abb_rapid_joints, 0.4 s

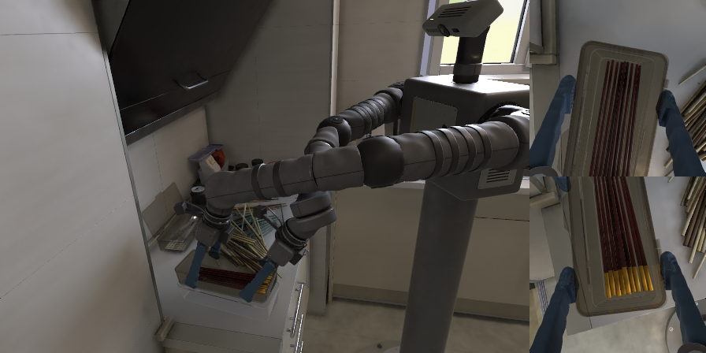R joints 85 -24 -106 43 -148 102 73, 637 143 98, 47 -30 -83, -55 -84 0, 107. L joints 92 7 -118 44 -85 62 -16, 763 61 95, 29 -18 -94, -54 -84 0, 105. Camera 731 811 654, -17 -90 -39, -98 21 -5
T_ROB_R: MoveAbsJ [84.5,-23.8,-106.0,42.5,-148.2,101.6,73.4], vmax, fine, tool0;
T_ROB_R: g_MoveTo 106.8;
T_ROB_L: MoveAbsJ [92.2,7.1,-117.5,44.4,-85.3,62.2,-16.1], vmax, fine, tool0;
T_ROB_L: g_MoveTo 105.3;

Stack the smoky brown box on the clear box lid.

T_ROB_R: MoveAbsJ [81.4,-23.6,-101.4,41.6,-155.7,104.1,71.2], vmax, fine, tool0;
T_ROB_R: g_MoveTo 103.1;
T_ROB_L: MoveAbsJ [91.6,6.9,-117.4,43.6,-84.8,61.9,-17.6], vmax, fine, tool0;
T_ROB_L: g_MoveTo 104.0;
